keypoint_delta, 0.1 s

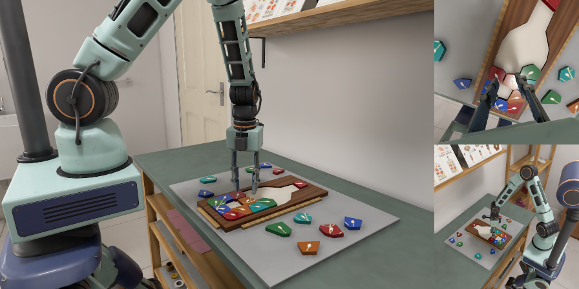R 77 347 760, 1 100 4, 93 0 -36, 44. Base. Camera 419, -1 27 96, 100 3 0

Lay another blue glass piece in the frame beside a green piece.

R468500517492500475501500520 B500500500
